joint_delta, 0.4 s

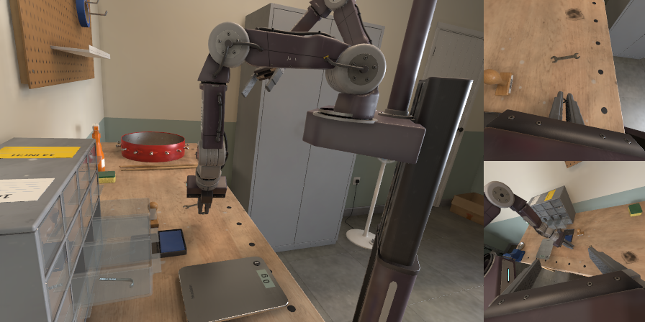R joints 10 19 119 57 63 69, 396 -50 433, 8 75 -66, 91 -33 -26, 110. L joints 25 78 103 104 30 -3, 425 217 56, 30 -40 -87, -80 -60 0, 9. Torso joints 923. Camera 6 883 467, 39 -87 -29, -90 -43 9

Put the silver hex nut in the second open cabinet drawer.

L501479517488500512491
